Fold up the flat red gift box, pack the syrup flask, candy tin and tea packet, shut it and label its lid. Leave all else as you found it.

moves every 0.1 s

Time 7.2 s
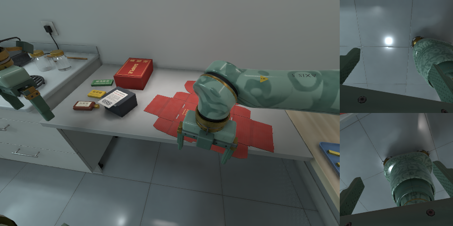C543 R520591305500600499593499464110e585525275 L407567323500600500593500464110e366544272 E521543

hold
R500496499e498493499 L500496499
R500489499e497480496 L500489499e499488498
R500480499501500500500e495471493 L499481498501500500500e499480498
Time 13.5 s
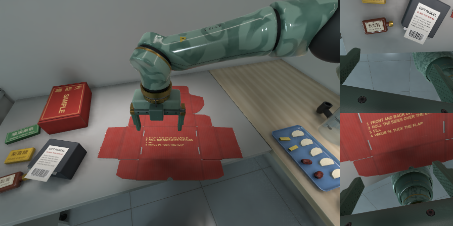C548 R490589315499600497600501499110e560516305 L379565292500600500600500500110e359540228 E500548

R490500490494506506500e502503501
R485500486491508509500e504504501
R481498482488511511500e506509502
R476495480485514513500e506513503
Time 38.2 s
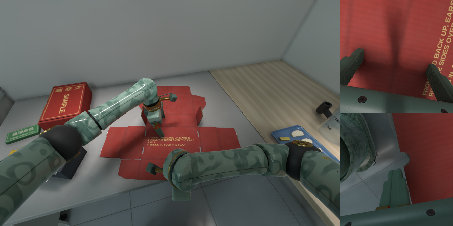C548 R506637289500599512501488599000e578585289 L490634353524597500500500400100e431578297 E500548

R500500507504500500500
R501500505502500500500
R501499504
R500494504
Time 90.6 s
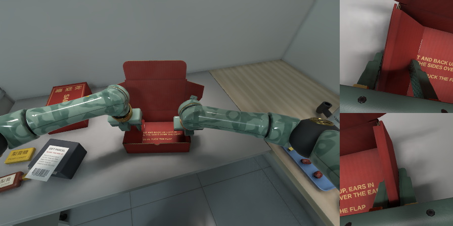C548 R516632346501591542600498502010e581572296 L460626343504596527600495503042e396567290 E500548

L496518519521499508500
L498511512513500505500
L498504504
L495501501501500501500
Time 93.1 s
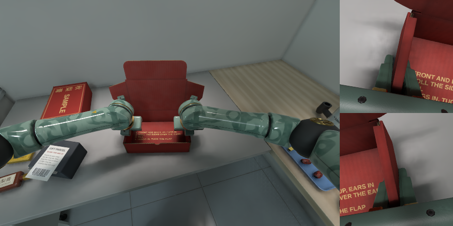C548 R516632346501591542600498502010e582572297 L456632347493590542600506503013e398572289 E500548

L503512499499498505510
L503514499499497506509
L501512500500497508500
L500512501501497509500
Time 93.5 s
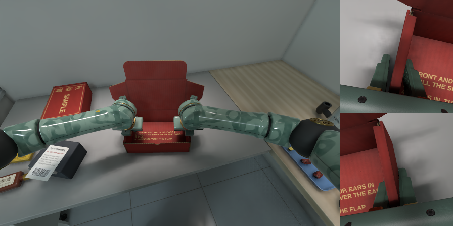C548 R516632346501591542600498502010e581572297 L455633347488591540599511504022e400572290 E500548

L502511501502497507500
hold
hold
hold
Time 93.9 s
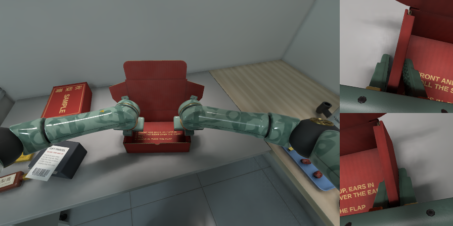C548 R516632346501591542600498502010e581572297 L455633347484590540599516505023e402572291 E500548

R499502501501501498500e497497503 L502509501
R498499502501501499490 L502507501
R498498502
L502507501
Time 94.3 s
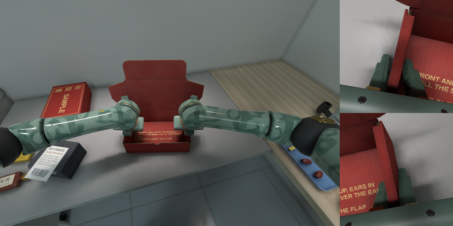C548 R515632346500591542600499502009e582571297 L455632347483590540599516505023e401572291 E500548

hold
hold
hold
R498503501
R498506501501501496507
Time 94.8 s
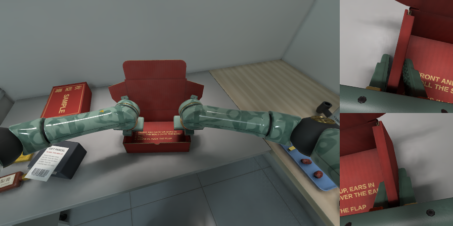C548 R515632346500591542600499502009e581571297 L455633347483590540599516506023e401572291 E500548

R499507501501502493500
R499509501501502492500
R498509501501503493500
R498509501
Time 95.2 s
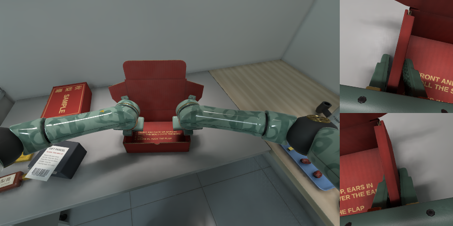C548 R516632347505591542600494502013e579571298 L454633347483590540599516506023e401572291 E500548

R498509501501502496500
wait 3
R497511501501502495510
R498512501501503494500
R499513501501503492500
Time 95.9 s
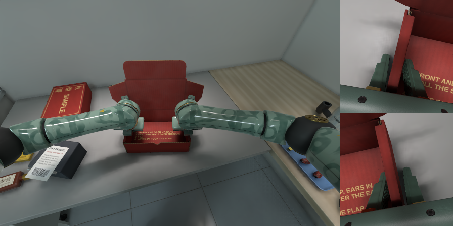C548 R516633347507591541600492501023e578571298 L454633347483590540599516506023e401572291 E500548

R500512501502503490500
R499512501502503492500
R498512501
R499501502500500501500 L500501502500500500500
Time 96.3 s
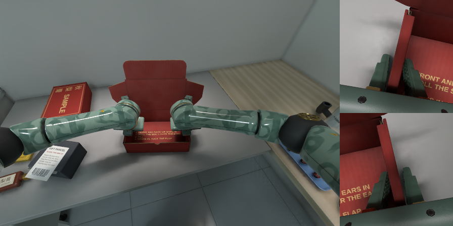C548 R517633347514590541599485500023e575571299 L455633347483590540599516506023e402572292 E500548

hold
hold
hold
R500501500501500500500
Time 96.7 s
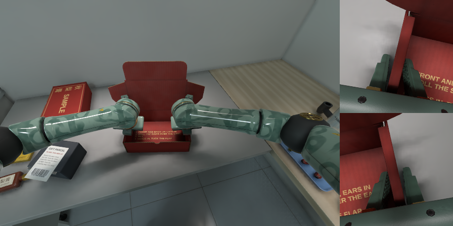C548 R517632347512591540599486501023e576570299 L455632347483590539599516505022e402571291 E500548

R499505499502501499500
R498513498503502497500
R498516497502502497500
hold
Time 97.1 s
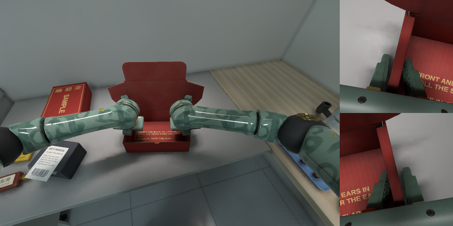C548 R516633348515590542599484499023e574571299 L454632347483590540599516506022e401572291 E500548

R499500501500500500500 L499501501500500500500
hold
hold
hold
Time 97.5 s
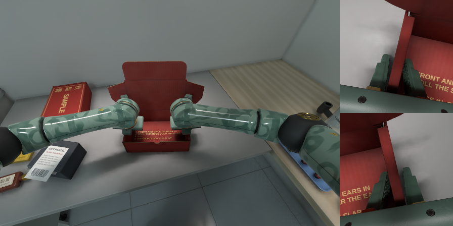C548 R516632347514590540599485500023e575570299 L454632347483590539599516505022e401571291 E500548

hold
R498498499502499506506 L503497499502502493509
R496491498503498512500 L505489499503503487500
R497470498503499510500 L504467499503502490500
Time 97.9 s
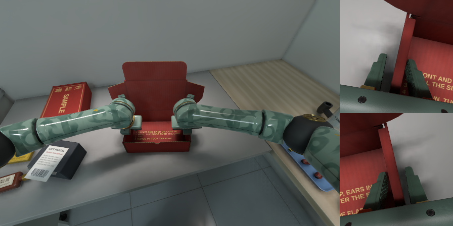C548 R516631347506590542600493501029e579571297 L455630347493591541600506503031e397571288 E500548

R499448498501499504500 L502447499
R502439498500496501500 L496441497500502500500
R507444496500490500500 L488446493499505501500
R515458493499480500500 L471465483497510501500
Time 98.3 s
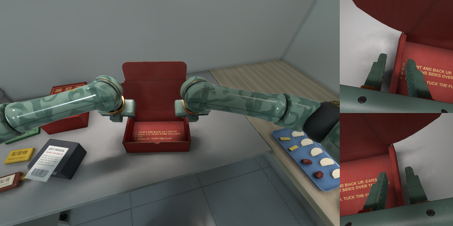C548 R517608346500590544600497508029e586560299 L453607345497590542600503500031e391560289 E500548

R522475490499472500495 L455486473496515502506
R524485489499467500500 L446498469496517502500
R524489489499466500491 L445501468495518503506
R523490490499467500500 L446502468495519503500
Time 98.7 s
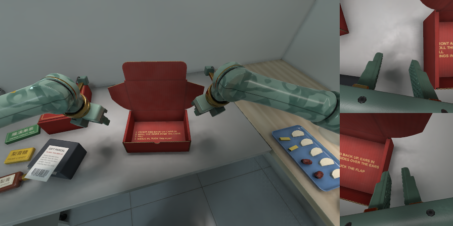C548 R525600342483590539589497546018e603557291 L435604335503592538598505479043e372554270 E500548

R524491490499467500496 L445502468495519502506
R523491489499467500500 L445502468495519502500
R523490489500466500495 L445502468495519503506
R523490490500466500500 L446501468495519503500
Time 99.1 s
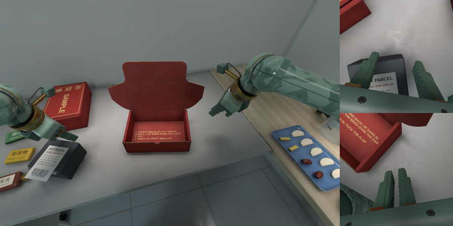C548 R536596337464591523551498586009e614555282 L409605320510595529586506449055e361544246 E500548

R524491490499467499491 L446501468495519502506
R524491489499466499500 L446502468495520502500
R523491489500469500500 L446502468495520503507
R515494493500481500500 L446501468496519503500e501486470
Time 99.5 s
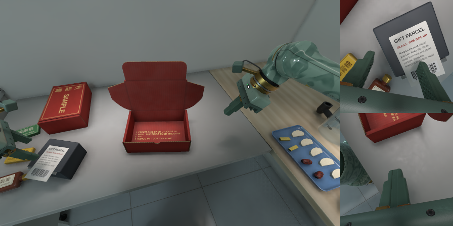C548 R547591332458591503505499600000e618553278 L386606306514597519568505426068e359533229 E500548

R505498497500492500500 L446501468496519502506e502490474
L447502469496519502500e503490482
L448506469495519503511e502494489
L461520477496517503500
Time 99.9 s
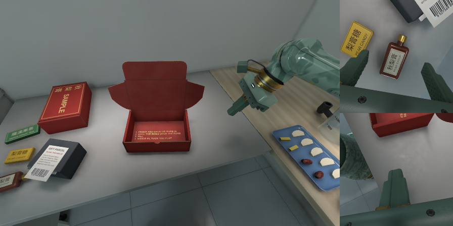C548 R548591332458591500498499600000e618553278 L365606294515598511548502412085e360529220 E500548

L474534484497515503500
L487528492498510502500
L496510498
hold
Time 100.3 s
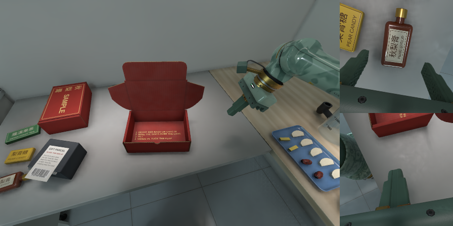C548 R548591332458591500498499600000e618553278 L355617289514599504531500405085e360532222 E500548

hold
hold
hold
L501500501
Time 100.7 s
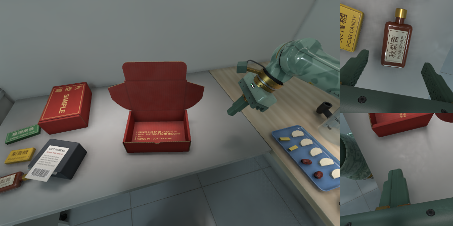C548 R548591332458591500498499600000e618553278 L355617289513599504531500405085e360532222 E500548

hold
L501500500
hold
hold
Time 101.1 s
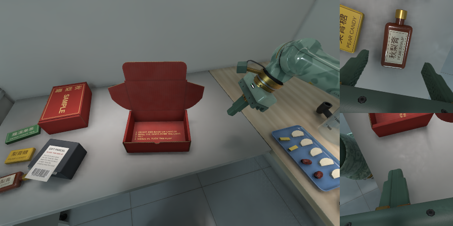C548 R548591332458591500498499600000e618553278 L355617289513599505531500405085e360532222 E500548

L506519503500497500500
L511537507500494500500
L508539505500495500500
L503530501
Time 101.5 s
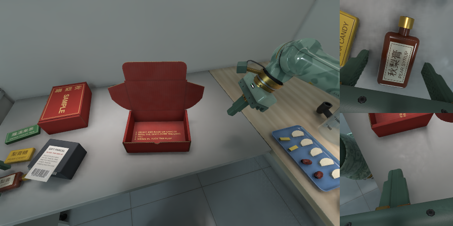C548 R548591332458591500498499600000e618553277 L358630291513599505537500407085e359536228 E500548

L501516500
hold
L500500500
L500500500500500501465
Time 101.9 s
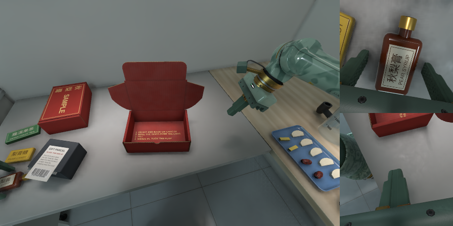C548 R548591332458591500498499600000e618553278 L358633291513599505537500407085e359537230 E500548

hold
L500499500500500500500
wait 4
L500499499
L500498499
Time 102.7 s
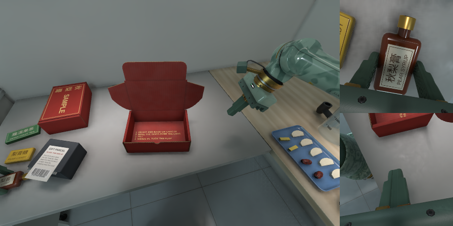C548 R548591332458591500498499600000e618553278 L358633291513599505537500407056e359537230 E500548

hold
hold
hold
L500473499
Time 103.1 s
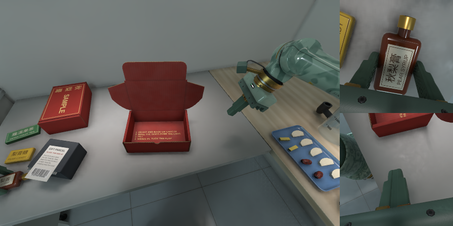C548 R548591332458591500498499600000e618553278 L359632291513599505537500407056e359537229 E500548

L501447500
L505437500500499500500
L512441503500497500500
L529462511500492500500
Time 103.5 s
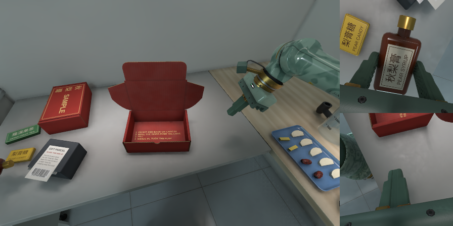C548 R548591332458591500498499600000e618553278 L362608292512599506540501408056e360530221 E500548

L547483519500487500500e499505510
L557495522500485499500e497514518
L559498522500485499500
L559498522500484500500
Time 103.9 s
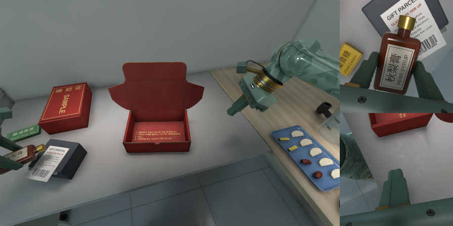C548 R548592332458591500498499600000e618553278 L386606301511599508559500419056e359534228 E500548

L558500521500484500500
L559500523501483499500
L559499522501483499500
L559499522500483499500
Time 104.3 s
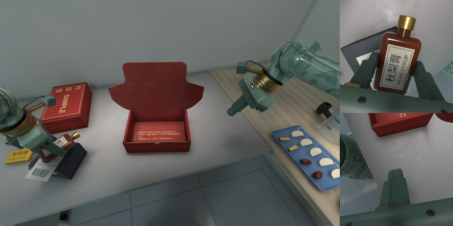C548 R548592332458591500498499600000e618553278 L412606311508599511577500436056e361544246 E500548

L558499522500483500500
L558499522501483500500
L559499521501483500500
L559499521500484499500
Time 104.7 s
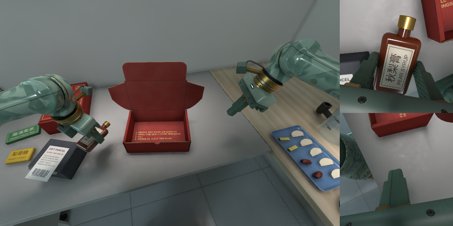C548 R548592332458591500498499600000e618553278 L437606320505599512590501457056e372553270 E500548

L558499521500484499500
L558499521501484499500
L558498521501484499500
L557498520500484500500
